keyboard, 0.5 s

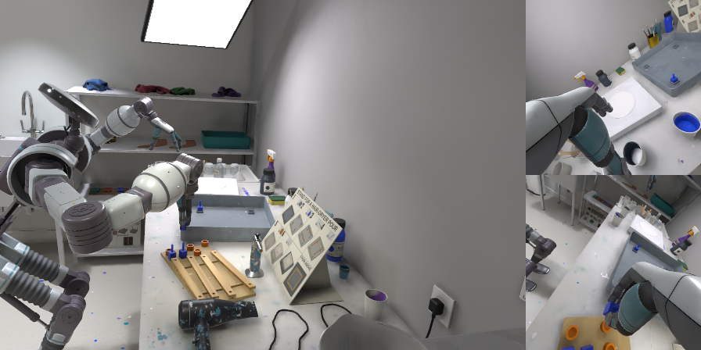R -264 638 1497, 2 98 -21, -8 21 97, 18, tips 21 39 153, 30 78 154, 5 78 155. L -499 514 2199, 0 100 1, -99 0 -12, 119, tips 21 14 152, 30 -130 154, 6 -130 154. Base. Camera 1560, 2 27 96, 100 -8 0

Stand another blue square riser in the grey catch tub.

R> d25 f2 w105 e11 x14
